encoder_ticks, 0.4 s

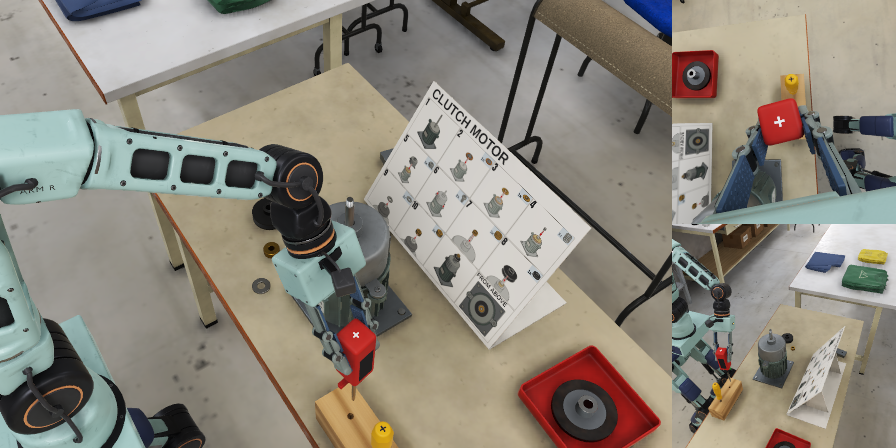R joints -6 0 -12 122 -30 53 90, 402 -156 288, 9 -42 -90, -98 -20 0, 41. Torso joints 307. Base. Camera 140 -520 1130, 33 52 -79, 84 -54 0
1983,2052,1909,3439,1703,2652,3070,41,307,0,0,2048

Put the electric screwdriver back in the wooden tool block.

1986,2091,1906,3420,1712,2684,3179,28,307,0,0,2048
